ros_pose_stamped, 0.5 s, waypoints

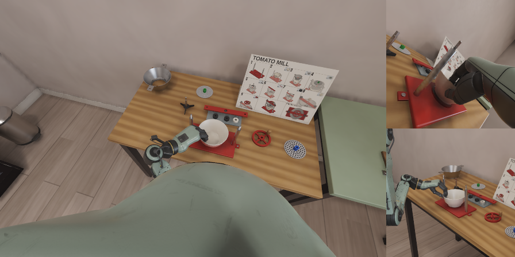R 487 73 75, 40 -43 -81, 61 -53 59, 0, tips 20 49 148, 27 69 149, 5 62 149, -16 66 145. Camera 97 15 802, 51 11 -85, 22 -98 0
pose: {position: {x: 0.4871, y: 0.0727, z: 0.0749}, orientation: {x: 0.869, y: 0.386, z: 0.100, w: 0.294}}
gripper: {position: 0.0000}
thumb: {thumb_x: 0.0198, thumb_y: 0.0489, thumb_z: 0.1478}
index: {index_x: 0.0267, index_y: 0.0690, index_z: 0.1493}
middle: {middle_x: 0.0045, middle_y: 0.0621, middle_z: 0.1492}
ring: {ring_x: -0.0158, ring_y: 0.0659, ring_z: 0.1447}

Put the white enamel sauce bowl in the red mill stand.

pose: {position: {x: 0.4871, y: 0.0727, z: 0.0669}, orientation: {x: 0.868, y: 0.386, z: 0.101, w: 0.296}}
thumb: {thumb_x: 0.0159, thumb_y: 0.0680, thumb_z: 0.1398}
index: {index_x: 0.0264, index_y: 0.0542, index_z: 0.1434}
middle: {middle_x: 0.0056, middle_y: 0.0542, middle_z: 0.1445}
ring: {ring_x: -0.0160, ring_y: 0.0625, ring_z: 0.1431}
